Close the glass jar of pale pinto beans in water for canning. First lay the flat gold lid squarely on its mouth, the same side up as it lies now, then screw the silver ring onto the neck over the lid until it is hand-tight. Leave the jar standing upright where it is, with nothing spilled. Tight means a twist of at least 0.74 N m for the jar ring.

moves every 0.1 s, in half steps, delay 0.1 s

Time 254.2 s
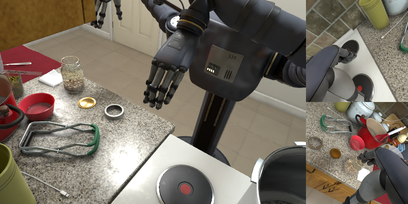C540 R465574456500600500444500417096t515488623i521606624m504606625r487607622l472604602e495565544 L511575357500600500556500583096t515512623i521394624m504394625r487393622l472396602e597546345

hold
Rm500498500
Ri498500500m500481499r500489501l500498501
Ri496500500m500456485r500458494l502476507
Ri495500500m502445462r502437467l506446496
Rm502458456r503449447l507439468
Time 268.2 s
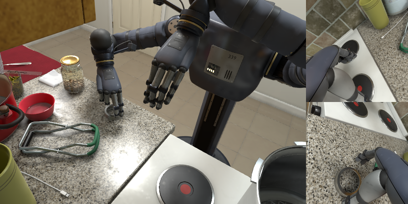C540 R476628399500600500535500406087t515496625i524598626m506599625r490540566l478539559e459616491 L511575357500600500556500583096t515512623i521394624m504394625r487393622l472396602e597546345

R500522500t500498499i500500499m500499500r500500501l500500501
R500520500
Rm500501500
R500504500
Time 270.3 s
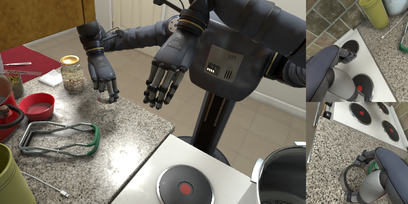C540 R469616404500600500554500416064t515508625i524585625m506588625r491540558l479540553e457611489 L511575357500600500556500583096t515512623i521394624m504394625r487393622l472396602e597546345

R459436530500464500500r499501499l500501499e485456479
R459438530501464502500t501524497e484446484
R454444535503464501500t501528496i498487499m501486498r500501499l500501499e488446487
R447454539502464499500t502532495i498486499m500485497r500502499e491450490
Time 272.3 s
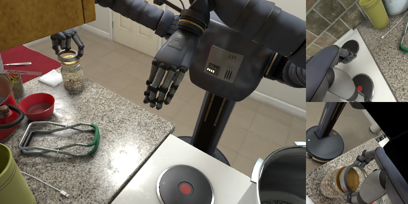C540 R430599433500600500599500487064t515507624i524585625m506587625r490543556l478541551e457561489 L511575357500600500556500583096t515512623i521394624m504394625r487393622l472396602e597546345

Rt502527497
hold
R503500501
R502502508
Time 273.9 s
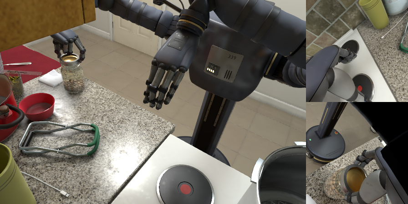C540 R430603435500600500599500487064t515507624i524585625m506588625r490543556l478541551e456565491 L511575357500600500556500583096t515512623i521394624m504394625r487393622l472396602e597546345

R502508499
R502514499499506498500
R502512499500544500500
R503510501500586500500
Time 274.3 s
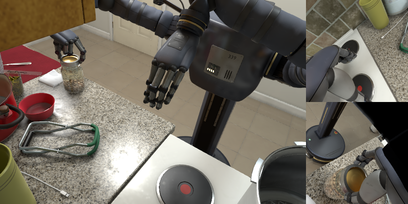C540 R431604434500600500599500486064t515507624i524585625m506587625r490543556l478541551e456565492 L511575357500600500556500583096t515512623i521394624m504394625r487393622l472396602e597546345

R503510501500606500500
R500510500500610500500
R501510497502612499500
R501510496502612499500
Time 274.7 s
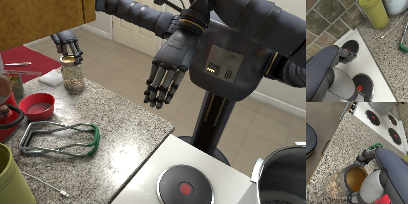C540 R432604434500600500566500425064t514507624i524585625m506588625r490543556l478541551e460576509 L511575357500600500556500583096t515512623i521394624m504394625r487393622l472396602e597546345

R499510496500610500500
R497510497500610500500
R497510497500612500500t504530496
R497510497502612499500 L494502502501500502500
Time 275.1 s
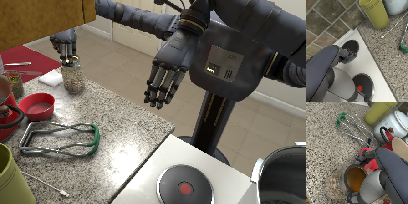C540 R432604433500600500491500400064t514507624i524585625m507588625r490543556l478541551e466589520 L511575357500600500556500583096t515512623i521394624m504394625r487393622l472396602e597546345

R497510497502610499500 L477508520510502512500
R496510499502610499500 L459514538519504521500
R496510499502612499500 L450518547523504526500
R496510499502612499500 L448518548523504528500
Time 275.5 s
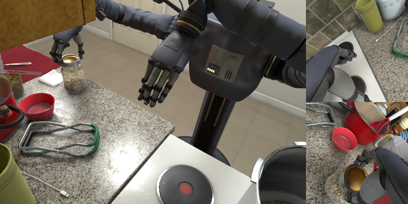C540 R432604433500600499422500438064t515507624i524585625m507588625r490543556l478541551e466588521 L507577361492599507558499582096t515512623i521394624m504394625r487393622l472396602e595549344

R496510499502610499500e468430437 L450520549523506528500e487532492
R496510499502604499500 L454518546523506526500
R497510503502568499500t505529496i497486499m500485498 L470512526516502516500
L488504508
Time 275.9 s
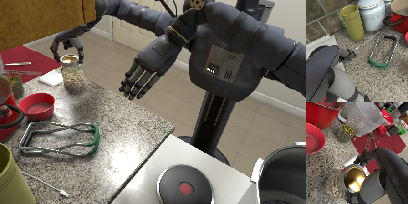C540 R431604432499600499401499513064t515507624i524585625m507588625r490543556l478541551e460575508 L496580373473593524561497579096t515512623i521394624m504394625r487393622l472396602e592556342

L499498503501500502500
hold
L499500498
L497502499
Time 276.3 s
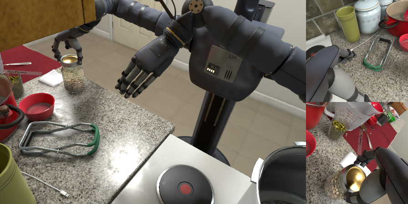C540 R431605432499600499403499523064t517507624i524585625m506587625r490543556l478541551e459573506 L494580374470592527561497579096t515512623i521394624m504394625r487393622l472396602e592557341

R500502500t502528496i498486499m501487499 L485506511506502506500
R500492500t501527497i498487499 L466514532516504518500
R500482500 L453520544520504525500
R502472499 L450520549523504528500
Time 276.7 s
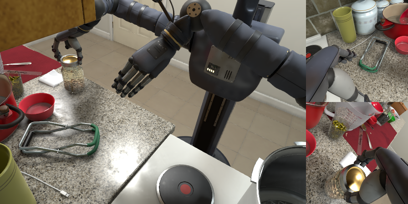C540 R431604432500600500403500523064t517507624i524585625m506588625r490543556l478541551e459573506 L490582377465588532563496578096t515512623i521394624m504394625r487393622l472396602e590560341

R517470488 L453518550523504528500e477546499
R540478473t501528496i498486499m501486498 L455518550523504528500e475548501
R555488462t501530496i498485499m501485498 L452522548523504528500e472556505
R560488456t501531495i498484499m501484497 L452524547523504528500e473562506
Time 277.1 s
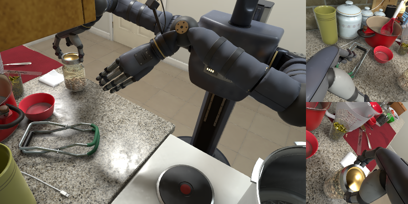C540 R434600430500600500403500524064t516507625i524585625m506588626r490543556l478541551e458569503 L479585389450573547566496575096t515512623i521394624m504394625r487393622l472396602e585570341

R553494461 L455530543523504528500
R543502470 L460542540524504530500
R528508483 L470558532524504530500
R515510493 L484570517523504528500
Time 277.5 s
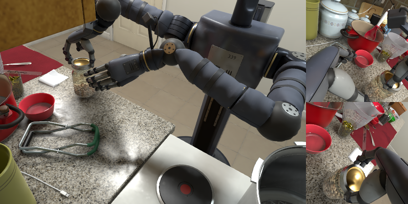C540 R445600422500600500403500524064t516507625i524585625m506587626r490543556l478541551e457563495 L468592398439551560569497572096t515512623i521394624m504394625r487393622l472396602e579586343

R504512499 L495578506523506528500
R502514499 L500580500523504528500e532634521
R502510499t500529496i498485499m501485498 L504560499517502522500
R503502501 L504528501
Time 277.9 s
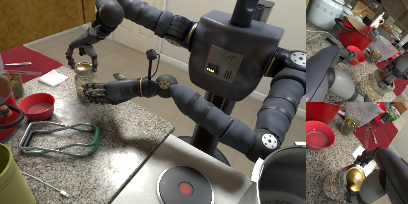C540 R446604420500600500403500524064t516507625i524585625m506587626r490543556l478541551e457564493 L465607401433526570572499569096t515512623i521394624m504394625r487393622l472396602e583613346

hold
Rt500528496i497486499m500486498
hold
Rt500530496i497485499m500485498
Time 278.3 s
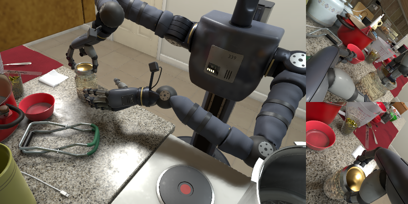C540 R447604420499600500403499523064t516507625i524585625m507587626r490543556l478541551e457564493 L466610401432521571572500569096t515512623i521394624m504394625r487393622l472396602e585620348

R501506502t500522498i498489500m501489499
Rt500508500i500496500m500496500
Rt500499500i500501500m500501500
Rt500498500i500502500m500502500
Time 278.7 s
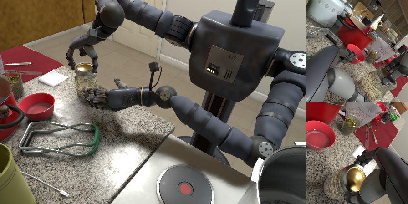C540 R447604420499600500403499523065t516507625i524586626m506588626r490543556l478541551e457564493 L466610401432521570572500569096t515512623i521394624m504394625r487393622l472396602e585620348

Rt500497500i499503500m500503500
Rt499497500i500504500m500504500 L500500500
Rt499493500i500507500m500506500r500498504l500500503
Rt499495500i500505500m500503500r500499503l500499503
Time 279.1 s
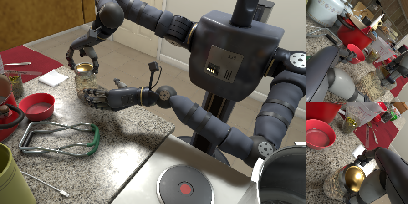C540 R447605421500600500403500524072t516503625i524589626m506591626r490543556l478541551e457564494 L465610401432521570572500569096t515512623i521394624m504394625r487393622l472396602e584620348

Rt499498500r500498507l501498506
Rr500500504l500499504
R500498500500494500500r500500504l500500503 L497502503
R501498502500456500500r500500502l500500502e507518542 L480514523
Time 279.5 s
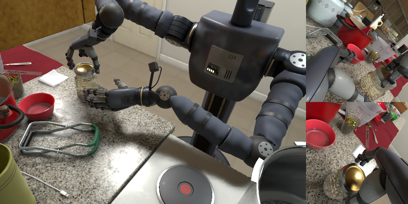C540 R447605421500600500403500524081t515499625i524594626m506594626r490541562l478540556e457564494 L465610401432521570572500569096t515512623i521394624m504394625r487393622l472396602e584620348

R501500504500416500500r500500502 L459526544
R500500506500396500500 L448532556e451508545
R498500507500392500500r500499501l501500501 L448530556e451488536
R499498504498392501500r500499501 L457522545e456484533
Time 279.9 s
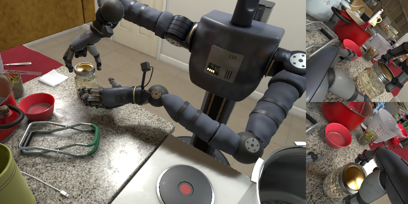C540 R447605421500600501402500482080t515499625i524594626m506594626r490541564l478540558e459573506 L460614407432521571572500569096t515512623i521394624m504394625r487393622l472396602e577622355

R501498502497392499500 L466514538502500499500e461484531
R501496502497392499500r500500501l500499501 L467510535e463484530
R498498501498392501500 L465510536t500496501i500504501m500504500r500504500l500503502e465490536
R498498501498392501500 L463510537t500489501i500512501m500512500r500512500l500509505e467498542
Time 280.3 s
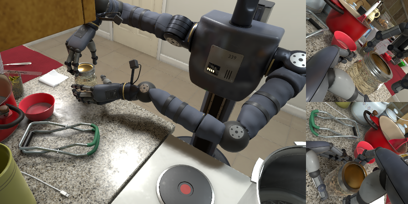C540 R447605422500600501453501412080t515499625i524594626m506594626r490540566l479539559e464585518 L449619418433521571573500569096t515512623i521394624m504394625r487393622l472396602e568618362

R499498498497392499500 L467508535i500513501m500512500r500512500e471502542
R499498498499392498500 L481506521t500487500i500512500m500512500r500512500l501509504e483502526
R499498498500394500500 Lt500488500m500512500r500512500l501510503
R501498497498394501500 L501500502t500501500i500497500m500512500r500512500l500498499
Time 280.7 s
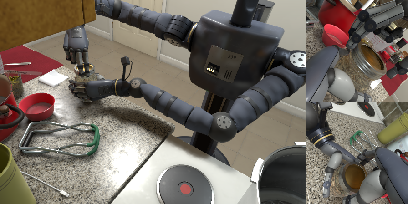C540 R447605422500600501531501405081t515499625i524594626m506594626r490540566l479539560e462581513 L443621425433521571572500569078t515501624i521408625m504407625r488406622l472404607e563618369

R499498498498392501500 Lm500512500r500512500
R499500498500392500500e479446412 Lt500489500i500506500m500499500r500500499l500505502
R502500499500400500500 Lt501471499i500517500m500499500r500500499
R502498499500438500500 Lt502457494i499522499m500503499r500502500
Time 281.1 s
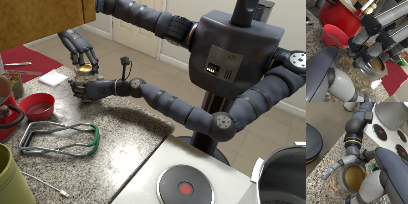C540 R446604422500600500585500448081t515499625i524594626m506594626r490540566l479539560e456570498 L443621425432521571572500569074t516502624i521406626m504419625r487415622l472404606e563618370

R500500500502476499500 Lt501459493m500506498r500506500
Lt501463494r500507500l501502501
Li500515500m500505499r500507500l501503501
Lt500466495
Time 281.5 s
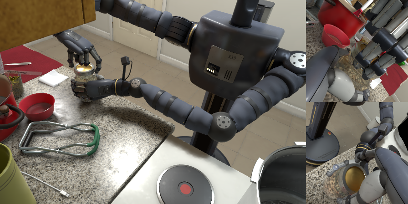C540 R447604422500600500599500484081t515499625i524594626m506594626r490540566l479539560e455567490 L443621425433521571572500569059t517490623i520415625m504418625r487414621l472406607e562618370

hold
hold
R499500498t500507500i500492500m500492500
Rt500511500i500489500m500489500 Lt499465494l502505502
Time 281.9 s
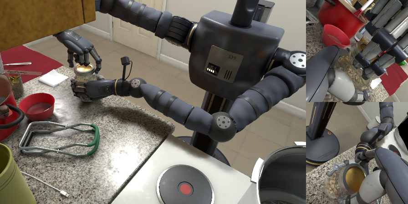C540 R447604422500600500599500484081t515499625i524594626m506594626r490540566l479539560e455567490 L443621425432521571572500569060t517491624i521414625m504418625r487414622l472405607e563618370

Rt500511500i500489500m500489500
R499500498t500499500i500501500m500500499
Rt500513500i499495500m500494499r500500499l500501499
Rt501528498i499488500m500487498r500500497l501500497 Lt498466494r501507500l501504501
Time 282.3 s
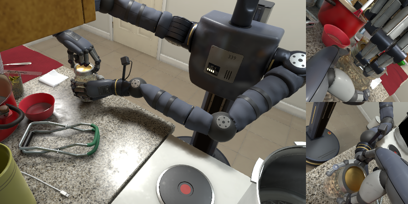C540 R447604421500600500599500483068t515505625i524587626m506588626r490540566l479539560e455567490 L443621425432521571572500569059t517491623i521414625m504418625r487414622l472405607e562618370

Rt502538494i498481499m499481497
R502500499500508500500m499481496r500500497l501500497
R500500500500546500500t502537493i498480498m500479496r500500497l501500497
R501502502500586500500t502537493 Lt497465495l502505502
